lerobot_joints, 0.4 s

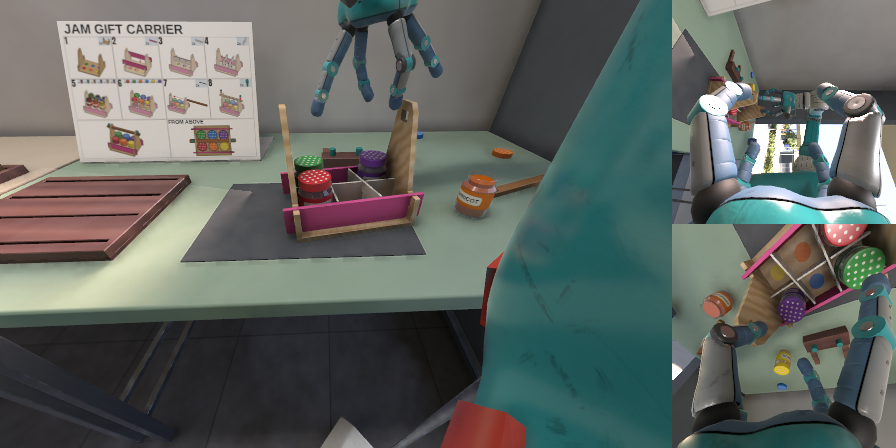R joints 89 91 -83 133 -80 90 -95, 317 -364 137, -9 -18 -98, 90 -44 0, 51, tips 0 -33 123, 91 0 113, 0 32 123, -91 0 113. L joints 30 24 -27 124 77 -44 -160, 389 -19 215, 18 -98 -1, 70 12 70, 91, tips 0 53 123, 52 0 123, 0 -52 123, -53 0 123. Torso joints 397. Base. Head -49 38. Camera 134 -65 184, 52 -60 -61, -75 -66 0
{"right_j1.pos": 89.0, "right_j2.pos": 91.4, "right_j3.pos": -82.8, "right_j4.pos": 133.4, "right_j5.pos": -80.1, "right_j6.pos": 90.3, "right_j7.pos": -94.5, "right_grip.pos": 41, "right_thumb_x.pos": 0.0, "right_thumb_y.pos": -32.7, "right_thumb_z.pos": 123.0, "right_index_x.pos": 90.9, "right_index_y.pos": 0.0, "right_index_z.pos": 112.7, "right_middle_x.pos": 0.0, "right_middle_y.pos": 32.0, "right_middle_z.pos": 123.0, "right_ring_x.pos": -90.9, "right_ring_y.pos": 0.0, "right_ring_z.pos": 112.9, "left_j1.pos": 29.7, "left_j2.pos": 23.9, "left_j3.pos": -26.9, "left_j4.pos": 123.9, "left_j5.pos": 77.4, "left_j6.pos": -44.1, "left_j7.pos": -159.8, "left_grip.pos": 72, "left_thumb_x.pos": 0.0, "left_thumb_y.pos": 52.6, "left_thumb_z.pos": 122.9, "left_index_x.pos": 52.3, "left_index_y.pos": 0.0, "left_index_z.pos": 123.1, "left_middle_x.pos": 0.0, "left_middle_y.pos": -52.0, "left_middle_z.pos": 123.0, "left_ring_x.pos": -53.1, "left_ring_y.pos": 0.0, "left_ring_z.pos": 123.1, "t1.pos": 396.5, "forward.pos": 0.0, "left.pos": 0.0, "turn_left.pos": 0.0, "pan.pos": -48.7, "tilt.pos": 37.5}

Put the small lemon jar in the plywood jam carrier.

{"right_j1.pos": 89.2, "right_j2.pos": 104.9, "right_j3.pos": -79.1, "right_j4.pos": 125.5, "right_j5.pos": -71.7, "right_j6.pos": 88.0, "right_j7.pos": -75.0, "right_grip.pos": 42, "right_thumb_x.pos": 0.0, "right_thumb_y.pos": -33.3, "right_thumb_z.pos": 122.9, "right_index_x.pos": 95.8, "right_index_y.pos": 0.0, "right_index_z.pos": 108.8, "right_middle_x.pos": 0.0, "right_middle_y.pos": 33.0, "right_middle_z.pos": 122.9, "right_ring_x.pos": -95.4, "right_ring_y.pos": 0.0, "right_ring_z.pos": 108.7, "left_j1.pos": 29.7, "left_j2.pos": 23.9, "left_j3.pos": -26.9, "left_j4.pos": 123.9, "left_j5.pos": 77.4, "left_j6.pos": -44.1, "left_j7.pos": -159.8, "left_grip.pos": 72, "left_thumb_x.pos": 0.0, "left_thumb_y.pos": 53.5, "left_thumb_z.pos": 123.0, "left_index_x.pos": 52.0, "left_index_y.pos": 0.0, "left_index_z.pos": 122.9, "left_middle_x.pos": 0.0, "left_middle_y.pos": -52.4, "left_middle_z.pos": 122.9, "left_ring_x.pos": -53.2, "left_ring_y.pos": 0.0, "left_ring_z.pos": 123.1, "t1.pos": 396.5, "forward.pos": 0.0, "left.pos": 0.0, "turn_left.pos": 0.0, "pan.pos": -48.7, "tilt.pos": 37.5}
